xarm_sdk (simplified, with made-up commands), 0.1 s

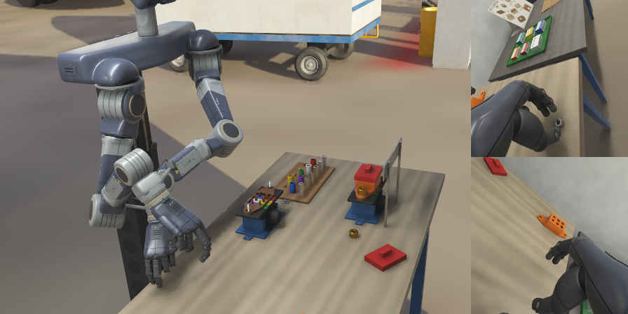R 383 -393 1006, 0 0 -100, 100 1 0, 69, tips 15 5 125, 24 88 126, 6 89 126, -10 40 66, -21 39 60. L 259 -377 889, 0 0 -100, -51 86 0, 24, tips 15 -27 124, 24 -66 125, 6 -67 125, -10 -40 66, -22 -39 59. Base. Camera 992 -1176 1668, -47 79 -40, 87 48 -7
right.set_servo_cartesian([383.4, -392.9, 1006.5, -179.9, 0.0, 90.8])
right.set_gripper_position(608)
right.move_thumb(15.0, 4.8, 124.5)
right.move_index(24.0, 88.4, 125.7)
right.move_middle(6.5, 88.6, 125.6)
right.move_ring(-10.1, 40.2, 65.7)
right.move_little(-21.1, 38.9, 59.8)
left.set_servo_cartesian([259.2, -377.2, 889.0, 179.8, -0.2, -149.4])
left.set_gripper_position(215)
left.move_thumb(14.6, -27.2, 124.0)
left.move_index(23.8, -66.2, 125.1)
left.move_middle(6.2, -66.8, 125.2)
left.move_ring(-9.9, -40.4, 65.7)
left.move_little(-21.7, -38.7, 59.5)
base.move(0.0, 0.0, 0.0)

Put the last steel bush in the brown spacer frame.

right.set_servo_cartesian([383.3, -393.3, 1006.4, -179.9, 0.1, 90.8])
right.set_gripper_position(614)
right.move_thumb(14.9, 4.7, 124.6)
right.move_index(24.0, 88.6, 125.7)
right.move_middle(6.4, 88.8, 125.7)
right.move_ring(-10.2, 40.2, 65.8)
right.move_little(-21.5, 38.9, 60.0)
left.set_servo_cartesian([259.4, -377.3, 886.6, 179.9, -0.2, -149.4])
left.set_gripper_position(214)
left.move_thumb(14.5, -27.3, 124.0)
left.move_middle(6.1, -66.7, 125.2)
left.move_ring(-9.9, -40.3, 65.2)
left.move_little(-21.4, -38.6, 59.5)
base.move(-0.2, 0.0, 0.0)
